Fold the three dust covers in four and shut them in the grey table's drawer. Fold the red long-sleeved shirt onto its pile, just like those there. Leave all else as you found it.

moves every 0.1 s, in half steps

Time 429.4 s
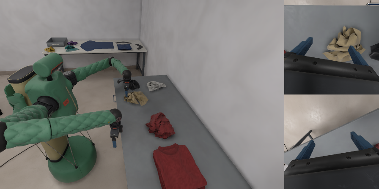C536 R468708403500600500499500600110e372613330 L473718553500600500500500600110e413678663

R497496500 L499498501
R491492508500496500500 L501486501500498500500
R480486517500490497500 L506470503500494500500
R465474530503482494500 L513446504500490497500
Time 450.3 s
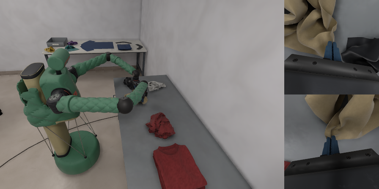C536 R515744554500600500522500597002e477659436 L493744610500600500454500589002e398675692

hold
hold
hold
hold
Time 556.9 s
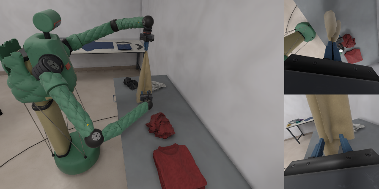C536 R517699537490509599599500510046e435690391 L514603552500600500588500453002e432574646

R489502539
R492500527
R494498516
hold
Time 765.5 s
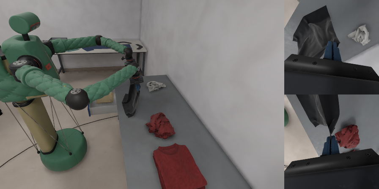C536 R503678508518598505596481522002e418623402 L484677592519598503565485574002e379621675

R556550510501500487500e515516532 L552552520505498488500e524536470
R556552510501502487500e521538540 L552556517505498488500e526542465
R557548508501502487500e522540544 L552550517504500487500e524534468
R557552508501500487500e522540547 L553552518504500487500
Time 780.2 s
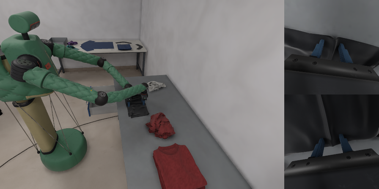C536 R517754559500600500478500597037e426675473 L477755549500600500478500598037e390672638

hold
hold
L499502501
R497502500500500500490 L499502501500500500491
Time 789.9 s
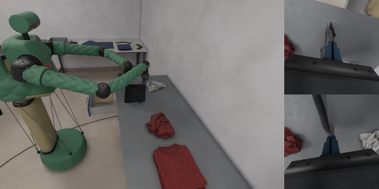C536 R515695564500600500478500597003e433650465 L474695555500600500478500598004e393644651

R472478564 L471480565e477494544
R466486574 L469488574e469500553
R466490574 L469490574e466502553
R467492575 L466492574
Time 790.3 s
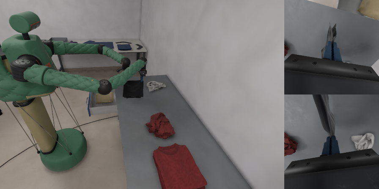C536 R509694578500600500478500597003e434649474 L469694569500600500478500598004e386642663

R469490574 L467490573
R466490574 L467490573
R466490574e492494581 L467490573
R467490570e492492581 L467492573
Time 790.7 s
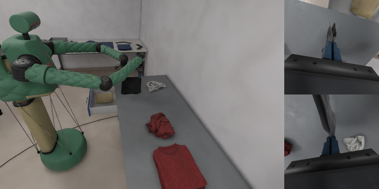C536 R503692594500600500478500598003e433649486 L462692585500600500478500598004e376642675

R467490570e489492581 L469492571
R472494558e487496572 L473492557
R480494541 L481494539
R490496518 L488496519
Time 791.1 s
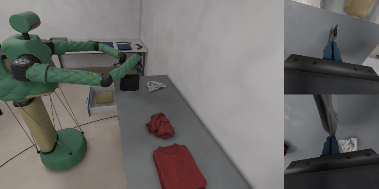C536 R498691605500600499478500598003e432647496 L458691596500600500478500598004e368641684

R495496503
hold
hold
hold
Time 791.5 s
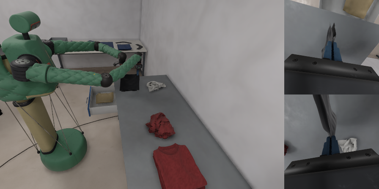C536 R498691605500600500478500598003e432647497 L458691596500600500478500598004e368641685

hold
L497496497
hold
hold
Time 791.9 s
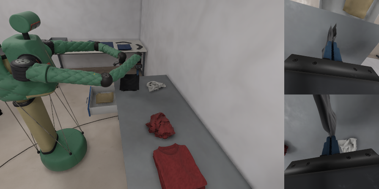C536 R498691606500600500478500597003e432647497 L457691597500600500478500598004e367641685

hold
L498496496
hold
R497496497
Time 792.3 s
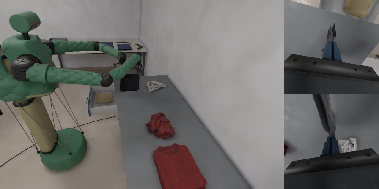C536 R498691605500600500478500598003e432647497 L457691596500600500478500598004e368641685

hold
hold
hold
hold
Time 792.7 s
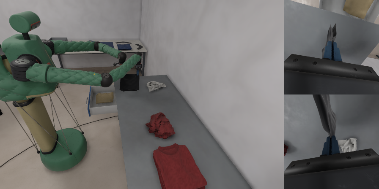C536 R498691605500600500478500598003e432647497 L457691596500600500478500598004e368641685

hold
hold
hold
hold
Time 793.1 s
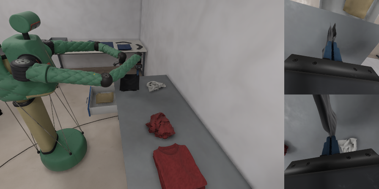C536 R498691605500600500478500598003e432647497 L457691596500600500478500598004e368641685

hold
hold
hold
hold
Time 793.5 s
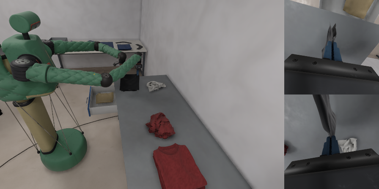C536 R498691605500600500478500598003e432647497 L457691596500600500478500598004e368641685

hold
hold
hold
hold
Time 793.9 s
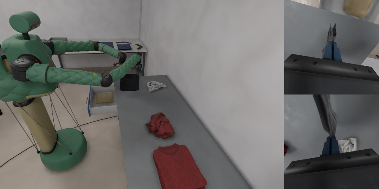C536 R498691605500600500478500598003e432647497 L457691596500600500478500598004e368641685

hold
hold
hold
hold
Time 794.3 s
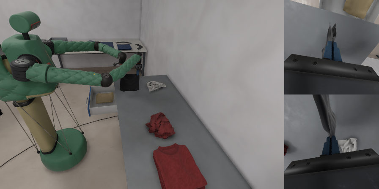C536 R498691605500600500478500598003e432647497 L457691596500600500478500598004e368641685

hold
hold
hold
hold
R482498500 L482498500
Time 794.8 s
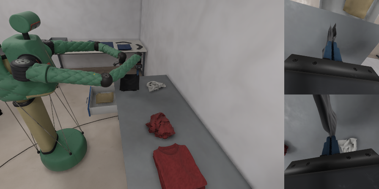C536 R498691605500600500478500598003e432647497 L457691596500600500478500598004e368641685

R462498504 L461498505
R437500511500502500500 L437500511e472502526
R421498513 L423498514500502500500
R413500513500502500500 L416500516
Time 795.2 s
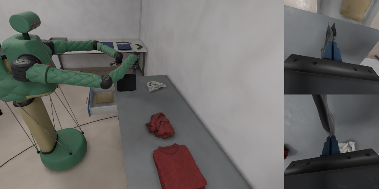C536 R487692608500600500479500598003e431651494 L447692599501600500479500598004e361641691

R413500513e495522503 L412500518
R414502515500502500500e493520507 L416502516500502503500
R414502515e493520510 L415502518
R414502515501502501500e492524512 L414502515
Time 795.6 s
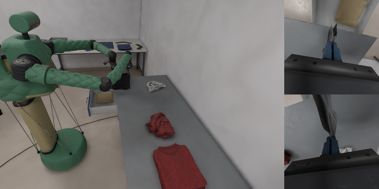C536 R469693611501600500480501598003e431655491 L429692603500600500480500598004e350641700

R413502516e492522515 L413502516500502500500
R414498515500502503500 L414500515
R412500515499502501500 L413502516
R414500515500502500500 L416500516500502500500
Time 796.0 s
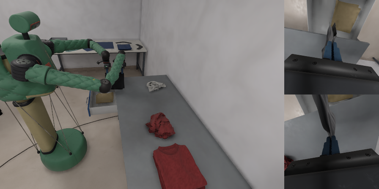C536 R452693615500600500481500598003e430659492 L412693607501600500481500598004e337642707

R414502515500502500500e491516522 L416500516
R414502515e499490516 L414502515500502503500
R414500515501502501500e502480518 L413502516
R416500513e498494523 L415502518501502501500
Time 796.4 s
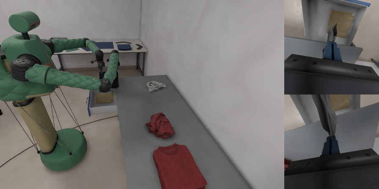C536 R435694619501600500482500598003e429659494 L394694610500600500483500598004e324641714

R417502517499502501500 L419502519500502500500
R426508525499502501500 L426508525
R437514538 L435512536
R448522550 L448522550e416484522
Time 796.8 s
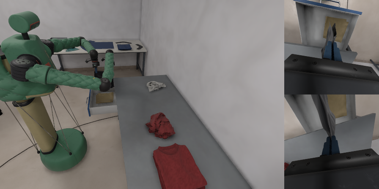C536 R420696624500600500484500599003e427661500 L379696616500600500484500599004e308640719

R457526561 L458526559
R467530564 L467530567
R471532568 L470532570
R471532571e469506577 L471532571
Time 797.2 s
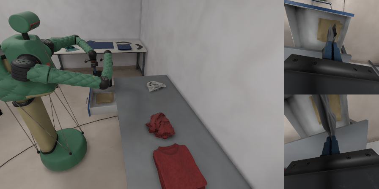C536 R412703638500600499484501599003e423665513 L372703630500600499484501599004e288636723

R471532571e467504575 L473530570
R471530571e463504580 L473532572
R473528570 L473530572
R476526575 L476526575
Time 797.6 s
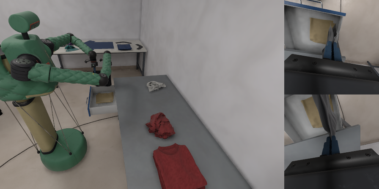C536 R407710653500600499484501599003e416665527 L367710645500600499484501599004e272632724

R476524578 L476524578
R479520578 L479520578
R479518578 L479518578
R482520575e444488587 L480518576
